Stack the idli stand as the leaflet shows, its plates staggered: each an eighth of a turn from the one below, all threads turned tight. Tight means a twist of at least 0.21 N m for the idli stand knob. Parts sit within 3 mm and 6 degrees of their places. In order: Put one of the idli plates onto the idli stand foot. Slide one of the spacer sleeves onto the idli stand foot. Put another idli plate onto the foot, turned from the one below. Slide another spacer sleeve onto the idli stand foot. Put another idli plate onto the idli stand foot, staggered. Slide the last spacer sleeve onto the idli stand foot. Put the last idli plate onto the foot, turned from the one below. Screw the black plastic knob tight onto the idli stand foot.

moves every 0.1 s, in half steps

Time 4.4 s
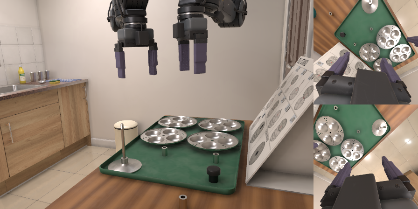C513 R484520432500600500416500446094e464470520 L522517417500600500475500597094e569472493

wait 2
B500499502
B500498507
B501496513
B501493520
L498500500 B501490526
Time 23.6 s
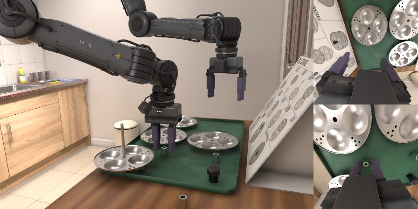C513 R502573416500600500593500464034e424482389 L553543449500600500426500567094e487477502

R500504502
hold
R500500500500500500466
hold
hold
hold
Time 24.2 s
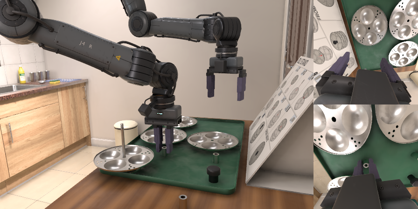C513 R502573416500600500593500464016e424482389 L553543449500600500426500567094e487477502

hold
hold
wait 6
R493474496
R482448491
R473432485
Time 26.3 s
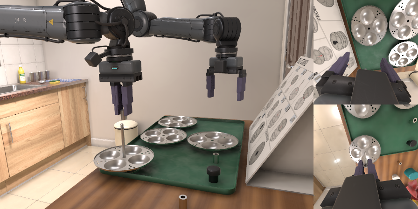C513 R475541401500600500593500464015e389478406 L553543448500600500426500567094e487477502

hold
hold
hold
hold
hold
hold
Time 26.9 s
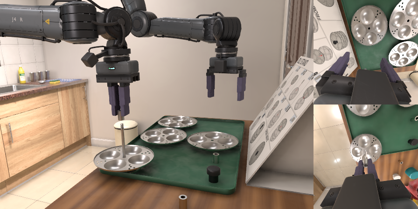C513 R474541401500600500593500464015e388478406 L553543449500600500426500567094e487477502

R500506498
R500514498
R500516500
R500514500
R500508500
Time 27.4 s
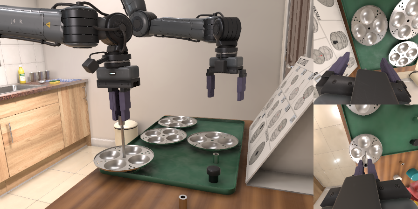C513 R474544400500600500593500464015e388478402 L553543449500600500426500567094e487477502

hold
hold
R500522500
R502546500
R500558500
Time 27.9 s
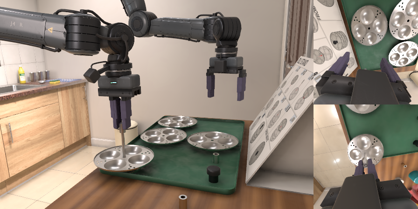C513 R475551400500600500593500464015e389478396 L553543448500600500426500567094e487477502

R500564502
R500562500
R500554500e513500470
R500540500
R500526502500500500517
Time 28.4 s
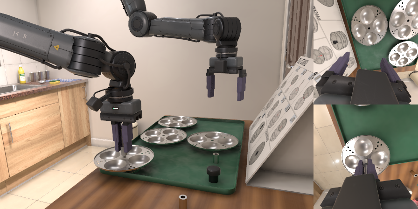C513 R475566400500600500593500464015e393478385 L553543449500600500426500567094e487477502

R500512500
hold
hold
hold
hold
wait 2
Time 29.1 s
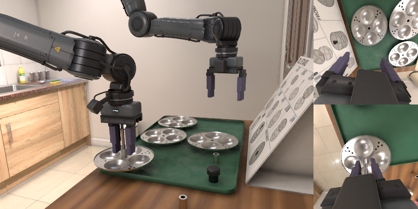C513 R475566400500600500593500464032e394478384 L553543449500600500426500567094e487477502

R500470500500500500540 L500524500
R500438500500500500540 L500552498
R501418502500500500540 L500566500
R507412504500502500540 L500568500
R533428510500508500540 L500560500
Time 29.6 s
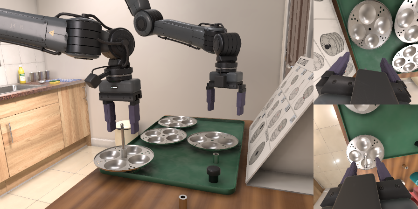C513 R475550401501600500593500463064e390478396 L553557448500600500426499567094e493475505

R561452519500512502530 L502544500
R583486524500516502500 L504522501
R589518530500518500500
R587534530498518500500
R585540529500516500500
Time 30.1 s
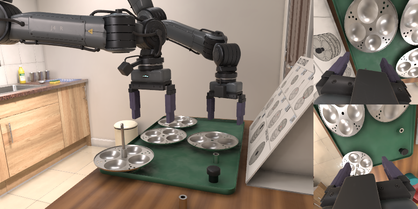C513 R497548408500600500586500449094e410483398 L553563448500600500426500567094e495474504

R585542529500516500500 L500500500
R585540529500518498500
R582538528500518498500
R578538527500516498500
R565532522500512498500
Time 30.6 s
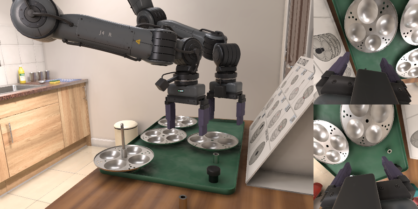C513 R520560416500600500577500436094e436481397 L553563448500600500426500567094e495474505

R548522516500510500500
R522512510
R505502503
hold
hold
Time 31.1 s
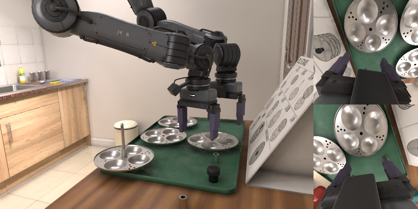C513 R526563418500600499574500433094e444479398 L553563448500600500426500567094e495474505

R502500500
hold
hold
hold
R500526500 L500526500
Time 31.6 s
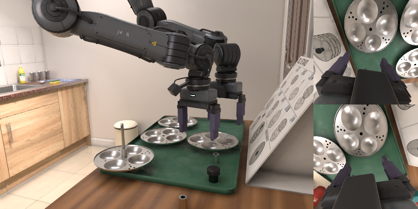C513 R526563418500600500574500433094e444479398 L554563448500600500426500567094e495474505

R500550500 L500550500
R500548500 L502548500
R502536500 L500536498
R503522503 L497520495
R508506508 L492508492
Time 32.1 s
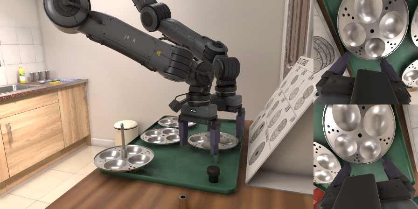C513 R527574419500600499574500433094e449477399 L553573447500600500426500567094e499471500

R510500511 L490500491
R510498511 L490500491
hold
hold
R506468508503500497500 L486470488e474516514
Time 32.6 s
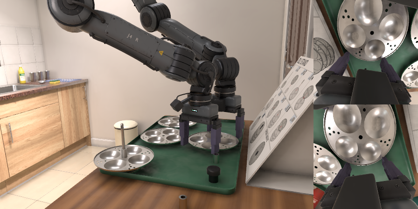C513 R527573420498600499574500433094e451476400 L553573447501600501425500567094e499472500

R501436502503498497500 L481438487498498501500e458526527
R487422493503492497500 L461426482498494501500e445528523
R475420484503488497500 L446426476498488501500
R465430477503484497500 L431436471497486503500
R461442476503482497500 L428444468497484503500
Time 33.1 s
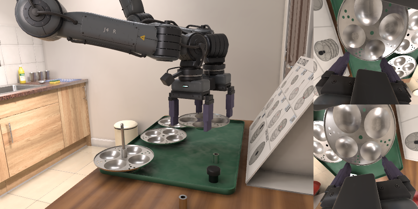C513 R519554413499600499581500441094e436481397 L541554444501600502419500558094e484479506

R461444476502482499500 L428448468498484501500
R461446476502482499500 L426448467496484501500
R461450476505482497500 L426450465495484503500
R459454475505482497500 L426456465495484503500
R458464477502484499500 L426466465496484501500
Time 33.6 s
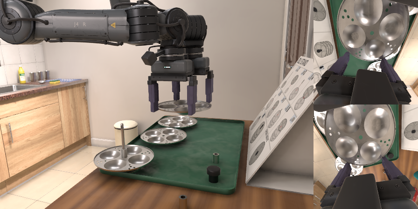C513 R506541404500600498590500456094e420483401 L523541437501600502410500544094e469482506

R458476477502484499500 L426476465496484501500
R458486477504482499500 L427484463496484501500
R458492477504482499500 L427490463495484503500
R458496479502484499500 L427494463496484501500
R458498479502484499500 L427496463496484501500
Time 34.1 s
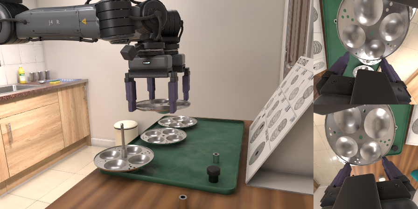C513 R493538395500600498596500471094e409482407 L504539431501600503404500528094e462483508

R458500479504482499500 L427496461494484501500
R459500482504482499500 L429496462494484501500
R457500481502484500500 L429496462494484501500
R457500481502484500500 L430494460494484501500
R457502481504482501500 L430496458494484501500
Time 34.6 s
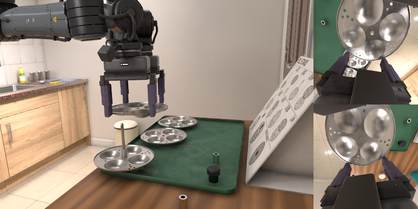C513 R481538386500600498599500488094e401481412 L486539424500600503401500511094e460483509

R459506484504484501500 L431500460494486501500
R466516489504488501500 L443508465494488499500
R475524494504490501500 L458516469494492499500
R489518501 L479510476
L492500484494500501500
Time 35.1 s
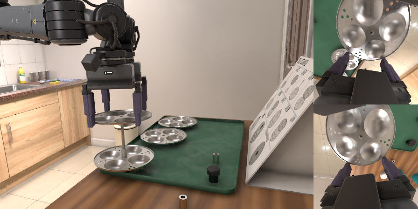C513 R474542381500600499600500497094e396479412 L475543419500600503400500502094e460483507

hold
R501500513502500499500
hold
hold
hold
hold
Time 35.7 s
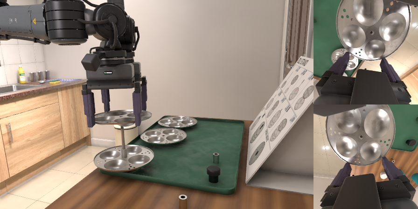C513 R473542382500600498600500497094e395479412 L475543419500600503400500502094e460483507

R500510510504502499500 L500500484494504501500
R498518508504506499500 L502508482494508501500
R500518510 L500510482
R501514511 L498508485
R503514513 L498506485
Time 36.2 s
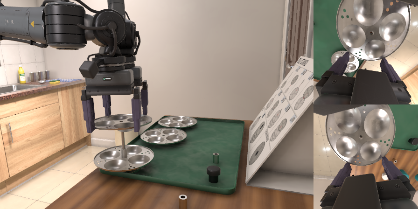C513 R473545381500600498600500494094e393479407 L476546418500600502400500505094e461483506

R503514513 L499506487
L499502485
R503508513
hold
hold
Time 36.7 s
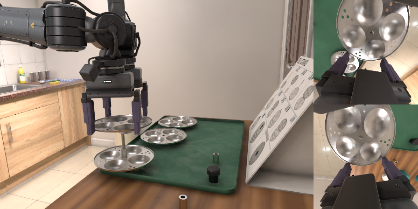C513 R473546381500600499600500494094e393479406 L476547418500600502400500505094e461482506

R501506511 L498504485
R502506509 L496502483
L498502483
R504504509 L500502484
R506504510 L502502484
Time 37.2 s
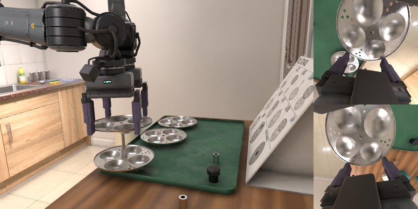C513 R473546381500600499600500494094e394479407 L476547418500600502400500505094e461482506

R507506512
R507506514502500499500 L501500488
R506506516 L500500490
R504504517 L500502490
L498502491
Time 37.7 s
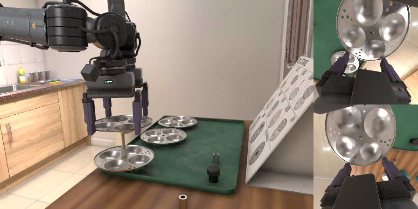C513 R473546381499600498600501494094e394479406 L476547418500600502400500505094e461483506

R500506516 L496500491
R500506516 L494500490
R498506516
R497504514 L493500488
hold
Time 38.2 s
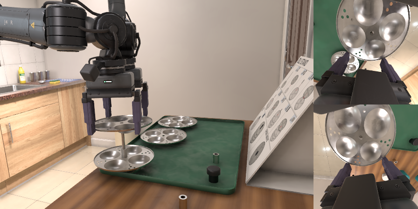C513 R473546381500600498600500494094e393479406 L476547418501600502400501505094e461483506

R497506512 L494500484
R500506510
R502506509 L496500483
R501506511 L498500485
R503506513 L497502487
